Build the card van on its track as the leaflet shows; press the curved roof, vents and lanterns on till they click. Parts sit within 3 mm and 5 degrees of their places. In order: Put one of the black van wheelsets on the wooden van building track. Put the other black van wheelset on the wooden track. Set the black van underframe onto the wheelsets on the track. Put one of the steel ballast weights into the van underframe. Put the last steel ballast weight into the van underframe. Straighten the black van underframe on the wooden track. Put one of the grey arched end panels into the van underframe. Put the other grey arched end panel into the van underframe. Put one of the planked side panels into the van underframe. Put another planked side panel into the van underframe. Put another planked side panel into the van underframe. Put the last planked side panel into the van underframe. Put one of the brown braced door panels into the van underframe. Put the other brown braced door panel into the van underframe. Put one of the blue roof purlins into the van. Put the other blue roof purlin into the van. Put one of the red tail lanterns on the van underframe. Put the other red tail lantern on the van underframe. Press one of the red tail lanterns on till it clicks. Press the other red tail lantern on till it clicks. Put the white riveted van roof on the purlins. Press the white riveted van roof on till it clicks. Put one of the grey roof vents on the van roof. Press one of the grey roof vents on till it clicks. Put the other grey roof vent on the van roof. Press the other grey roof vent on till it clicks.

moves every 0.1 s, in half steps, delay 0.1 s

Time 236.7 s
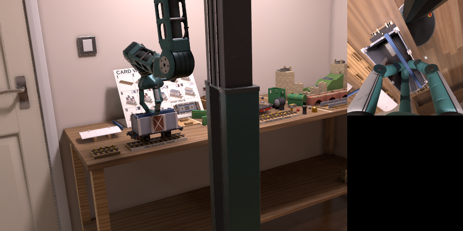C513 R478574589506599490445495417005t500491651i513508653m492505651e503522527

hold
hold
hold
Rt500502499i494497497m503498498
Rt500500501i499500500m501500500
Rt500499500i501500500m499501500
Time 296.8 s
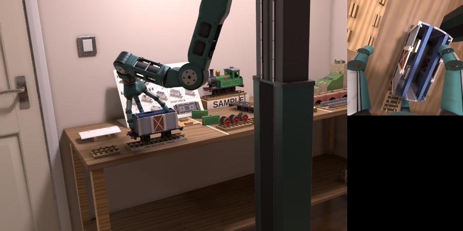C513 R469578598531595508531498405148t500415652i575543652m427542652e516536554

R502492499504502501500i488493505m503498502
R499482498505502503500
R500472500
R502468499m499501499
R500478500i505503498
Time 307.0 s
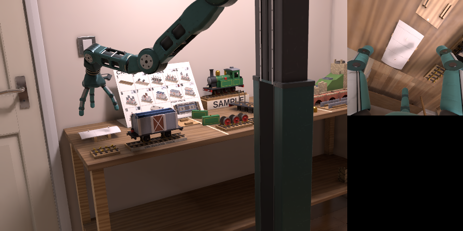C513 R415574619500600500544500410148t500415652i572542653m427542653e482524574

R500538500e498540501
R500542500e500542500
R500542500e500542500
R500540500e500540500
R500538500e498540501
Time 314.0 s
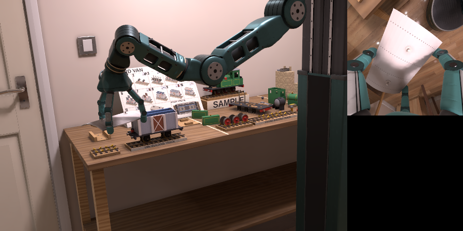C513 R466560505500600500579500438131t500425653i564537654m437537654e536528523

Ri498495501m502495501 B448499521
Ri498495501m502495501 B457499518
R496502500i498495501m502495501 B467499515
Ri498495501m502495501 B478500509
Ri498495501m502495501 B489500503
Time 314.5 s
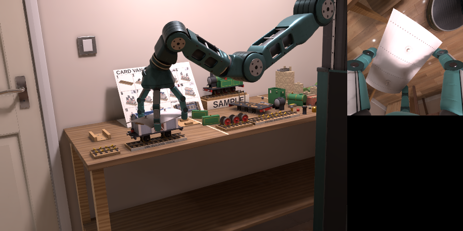C513 R493559504500600500583500444131t500425653i564537654m437537654e559528526

Ri498495501m502495501 B497500496
Ri498495501m502495501 B501500484
Ri498495501m502495501 B501500469
R498500504500502500500i498495501m502495501 B500500455
R500498506i498495501m502495501 B499500443
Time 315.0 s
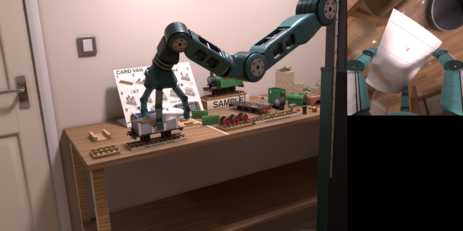C513 R489560513500600501579500439131t500425653i564537654m437537654e555528533

Ri498495501m502495501 B500500433
R500498502i498495501m502495501 B500500427
Ri498495501m502495501 B500500425
Ri498495501m502495501 B500500425
R501500502i498495501m502495501 B500500428
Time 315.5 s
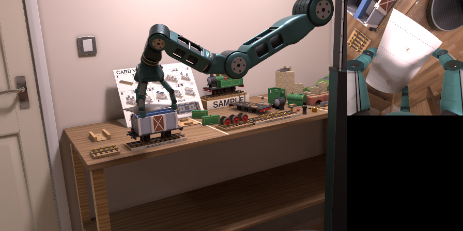C513 R478560554501600500561500421131t500425653i564537654m437537654e547528557

Ri498495501m502495501 B500500435
Ri498495500m502495500 B500500444
R501498497i498495500m502495500 B500500456
R500500496i498495501m502495501 B500500470
R500500496i499495501m502495501 B500500486
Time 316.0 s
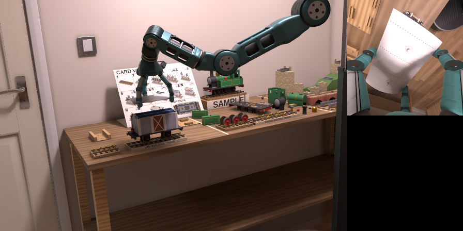C513 R477560589500600500543500410131t500425653i563537653m437536653e545528575

R501500494i499495501m502495501
R500498496t500507501i498495501m502495501
Ri498495501m502495501
Rt500506501i498495501m502495501
Ri498495501m502495501
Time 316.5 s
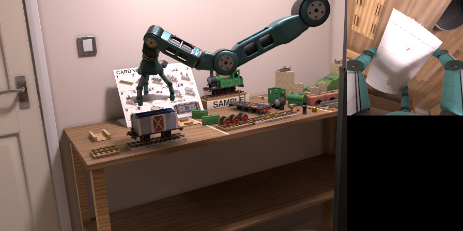C513 R477560590500600500542500409131t500425653i564537654m437537653e545528575

Ri498495501m502495501
Ri498495501m502495501
Ri498495501m502495501
Ri498495501m502495501
Ri498495501m502495501
R502514499i498495501m502495501
R506558491500498500500i498495501m502495501
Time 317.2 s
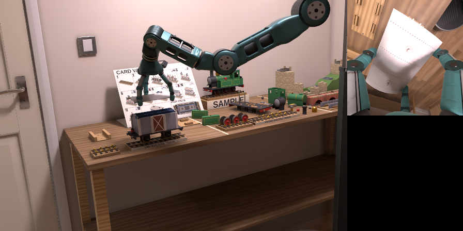C513 R478561590500600500542500409131t500425653i564537654m437537653e546528575

R509586487500496500500i498495501m502495501
R506560491i498495501m502495501
R502518496i498495501m502495501
Ri498495501m502495501
Ri498495501m502495501
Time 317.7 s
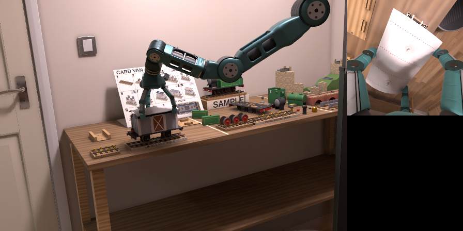C513 R479572588500600500544500410132t500425653i564537654m436537653e549535575

Ri498495501m502495501
Ri498495501m502495501
R498504501i498495501m502495501
R498510501i498495501m502495501
R498512501i498495501m502495501
R500510500i498495501m502495501
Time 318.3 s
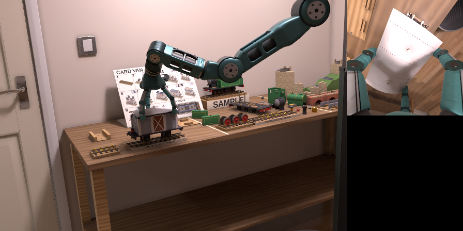C513 R479574588500600500544500410132t500424653i564537654m436537653e549535575

R500508500i498495501m502495501
Ri498495501m502495501
R500502500i498495501m502495501
Ri498495501m502495501
Ri498495501m502495501
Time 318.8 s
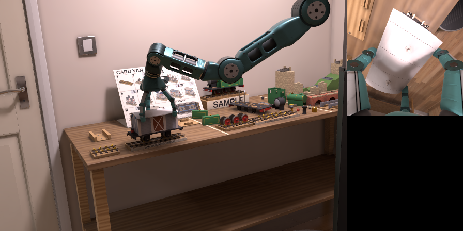C513 R479575588500600500544500410132t500424653i564537654m436537653e549535575

Ri498495501m502495501
Rt500505501i498495501m502496501
Rt500502500i499498500m501498500
Rt500499500i501500500m499500500
R500500500
Rt500499500i502501500m498501500
Rt500498500i502501500m498501500
Rt500497500i503502500m497502500
hold
Rt500498500
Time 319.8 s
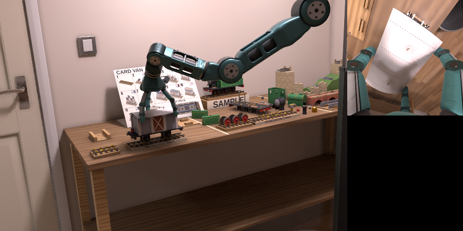C513 R479575588500600500544500410143t500419652i568540653m432539653e549535575

Rm499501500
Ri501501500
Rm499501499
Ri501501499
hold
Rt500501500
Rt500499500i501501500m499501500
R500486500t500497500i503502500m496502500
R500468500
R496456509
R491456520
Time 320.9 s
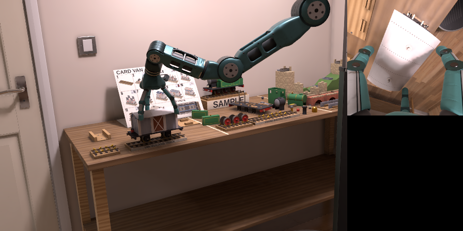C513 R478571588500600500544500410148t500416652i573542652m427542652e548533575

R481468541
R473486559
R474502561
R479512546
R487512525
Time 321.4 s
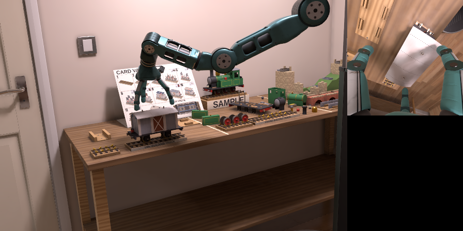C513 R473566600501600500544500410148t500416652i573542652m427542652e544525582

hold
hold
hold
hold
R500504500
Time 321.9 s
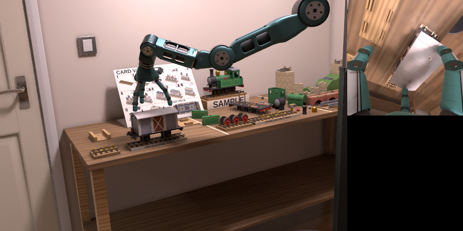C513 R472567602500600500544500410148t500416652i573542652m427542652e544524582

R500508500
R500510500
R500510500
R500510500
R502512499
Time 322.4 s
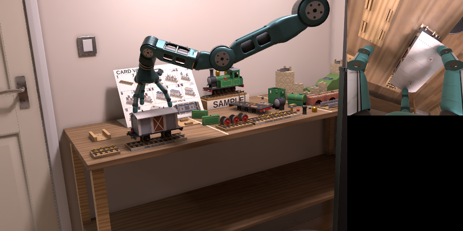C513 R472569602500600500544500410148t500416652i573542652m427542652e544525582

R502514499
R500516500
R500516500
Rm501499501
hold
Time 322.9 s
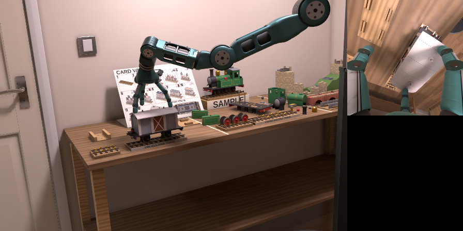C513 R472569602500600499544499410148t500416652i574543652m426542652e544524583

Ri499499501
R502516499
R502520499
R502524499
R502526499i498499501
R502530499
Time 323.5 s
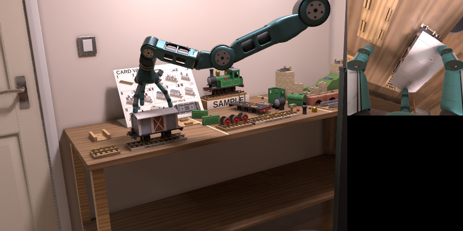C513 R472570602500600499544499410148t500416652i574543652m426542652e544524583

R502532499m502499501
R502534499
R502538499i497498502
R502540499
hold
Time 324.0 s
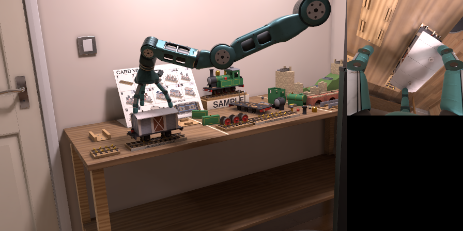C513 R472570602501600498544498410148t500416652i574543652m427542652e543523583

R502542499
Ri496498502
hold
R502538499m502499501
R502524499i495497502
R502510499
R499496498m503498501
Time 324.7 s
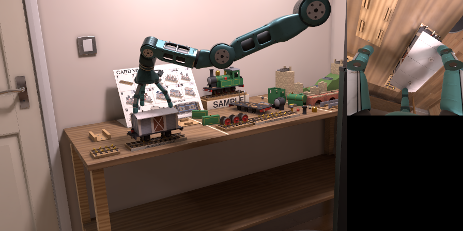C513 R472570602501600498543497410148t500416652i573542652m426543652e543524583

R499482498
R500468500
R500462500i501501500m499500500
R500474500i503502499
R500490500
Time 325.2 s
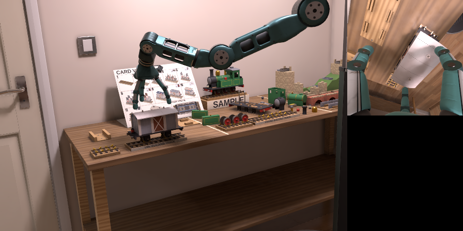C513 R472563602500600500544500410148t500416652i571541654m428541653e543523582

hold
hold
R515496528500508500500t500503500i498499500m502499500
R531490561500514500500t500509500i493496500m507496500
R543484587500520500500t500512500i490495500m510494500
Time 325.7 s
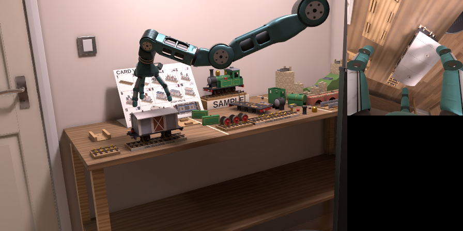C513 R474562606500600500540500408148t500418653i571541653m429541653e544525585

R547480598500522500500t500511500i491495499m509495499
R549480601500524500500t500507500i492495499m509495499
R549480601500526500500t500505500i491495500m509495500
R549480601499526498500t500504500i490494500m510494500
R549480601501526497500t500506500i490494500m511494500
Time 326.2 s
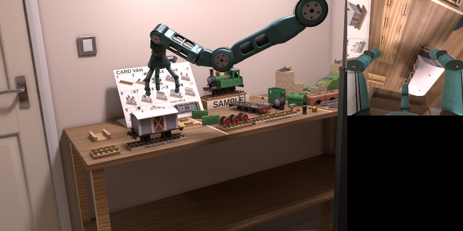C513 R486557631500600500520500402116t500432653i557533653m444533653e548527600

R551480600502526499500t500507500i491495500m510494500
R554482598500526500500t500508500i490494500m510494500
R563486593500524500500t500508500i490494500m510494500
R573490586502524499500t500508500i490494500m510494500
R582494581502526499500t500509500i490494500m510494500
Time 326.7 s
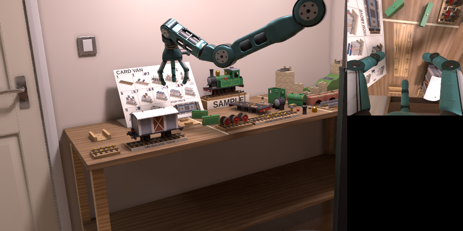C513 R501553657500600500497500400085t500443653i542524653m459524653e554526614

R586496576500526500500t500509500i489494500m510494500
R586496573500526500500t500511500i489494500m511494500
R588498572499526498500t500512500i489494500m511494500
R586496573501528497500t500512500i489494500m511494500
R588496572502528499500t500513500i490494500m506496500
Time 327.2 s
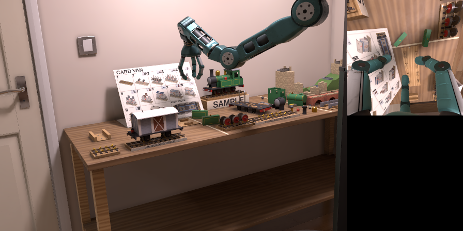C513 R524552677500600499473499404051t500459653i527515653m474515653e564529627

R590498569500526500500t500513500i495497500m505497500
R594504564500526500500t500513500i496498500m504498500
R599510556500528500500t500503499i495497499m505497499
R603516544502528499500t500504498i492495497m509495497
R607520535502526499500t500502499i499500499m501499499
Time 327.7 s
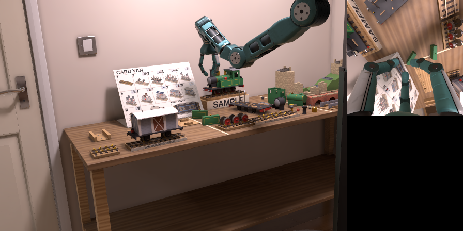C513 R549553694500600499450499413028t500475652i517510653m482510652e576532636

R607522532500526500500t500506499i497499498m503498498
R607522532499528498500t500506499i497498498m503498498
R607522532499528498500t500500501i503502501m497502501
R606524530500528500500t500499501
R607524527500528500500
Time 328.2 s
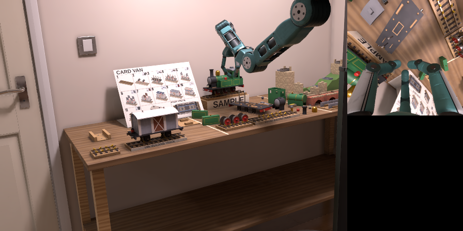C513 R577558702500600499430500428020t500480652i515508651m485509651e591538642

R609528519502526499500
R610530509501526497500
R608536499499528498500
R606538492500528500500
R605542486500526500500
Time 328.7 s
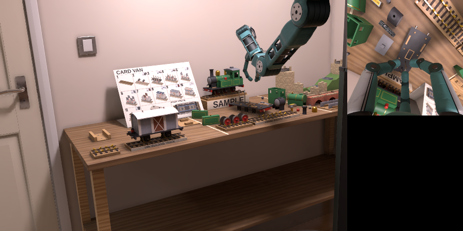C513 R606567705500600499415500448025t500479652i518510652m482510652e606544642

R606542485502526499500
R606540485502528499500
R605540483500528500500
R601544484499528498500
R591554488499524498500
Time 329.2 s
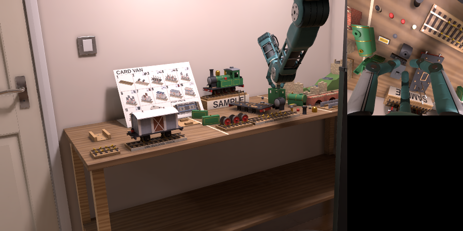C513 R634577701499600500404499471025t500479652i518510652m482510652e621551637

R561568492500516500500
R532578494500508500500
R510568496
R502550499
R498526501502500499500
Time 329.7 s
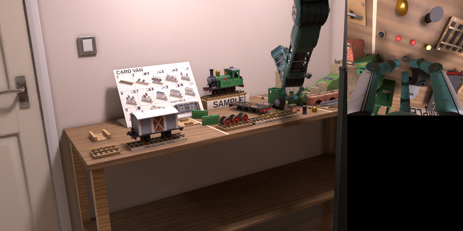C513 R645595700499600499402499481026t500479652i518510652m482510652e625555633

hold
hold
hold
hold
R500514500
R502526499
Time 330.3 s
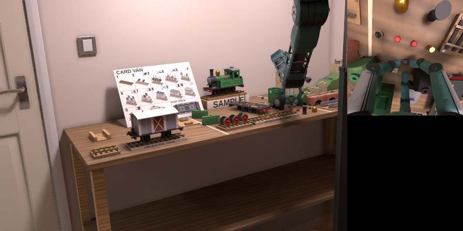C513 R645597700500600500402500481026t500479652i518510652m482510652e625555632

R502528499
R500520500
R500510500
R500504500
hold
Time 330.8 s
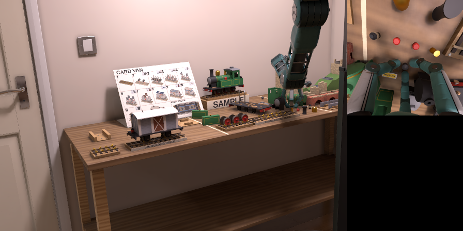C513 R645602700500600500402500481026t500479652i518510652m482510652e625556631

hold
Rt500502500i498499500m501499500
Rt500504500i496498500m503498500
Rt500504500
Rt500504500i496498500m503498500
Rt500504500i496498500m503498500
Rt500504500i496498500m503498500
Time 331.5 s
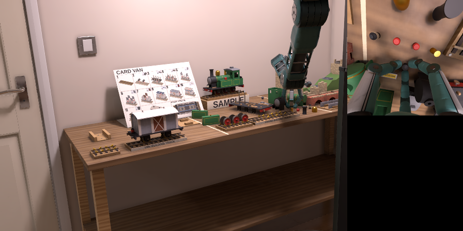C513 R645602700500600500402500481017t500484652i514508652m485509652e625556631

Rt500504500i496498500m503498500
Rt500501500i499499500m501500500
Rt500503498i495497497m505497497
Rt500506496i491495494m509495495
Rt500508495i489494493m510494494
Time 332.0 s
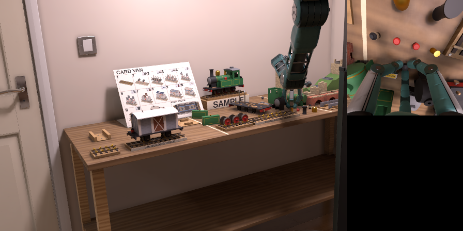C513 R645602700500600500402500481012t500486652i512507652m487508652e625556631

Rt500508496i490494494
hold
Rt500507497
hold
R500496500
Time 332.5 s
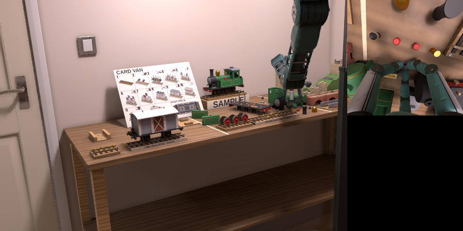C513 R645602700500600500402500481011t500486652i511506652m487507651e625556631

R500480500
R498454501
R496414500
R484386501500496500500
R444390502500486500500
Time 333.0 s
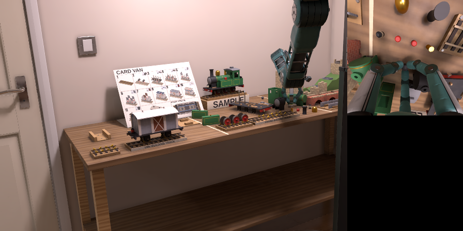C513 R645589700500600500402500481011t500486652i511506652m487507651e624553635

R406414505497476499500
R378442506497468499500
R367460506498464501500
R364470505500464500500
R366472504500466500500
